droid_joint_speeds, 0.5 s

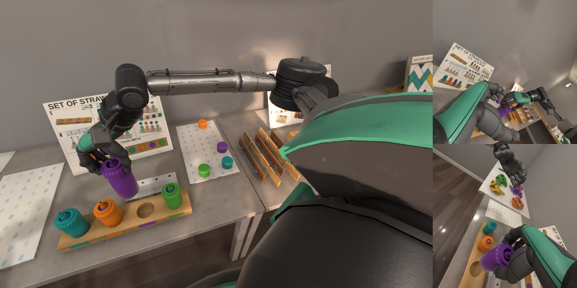R joints 82 54 -79 120 75 -61 21, 427 -69 281, -1 -1 -100, 67 74 -1, 49, tips 15 14 124, 21 77 125, 4 80 125, -13 74 121, -28 74 109. L joints 44 47 -32 80 142 -77 11, 465 155 388, -60 -80 -4, -80 60 1, 82, tips 15 2 125, 21 -95 125, 4 -95 125, -12 -96 122, -27 -96 106. Torso joints 388. Base. Head -44 42. Camera 67 -58 612, 52 -52 -68, -70 -72 1

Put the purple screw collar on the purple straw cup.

[0.01, -0.07, 0.15, -0.25, 0.64, -0.10, -1.00, 0.64, 0.000, 0.000, 0.000, 0.000, 0.000, 0.000, 0.000, 0.000, 0.000, 0.000, 0.000, 0.000, 0.000, 0.000, 0.000, -0.05, -0.07, -0.03, 0.12, -0.07, 0.15, 0.02, 0.12, 0.000, 0.002, 0.000, 0.000, 0.000, 0.000, 0.000, -0.002, 0.000, 0.000, -0.002, 0.000, 0.000, 0.000, 0.000, 0.000, 0.000, 0.000, 0.000, 0.00, 0.00]
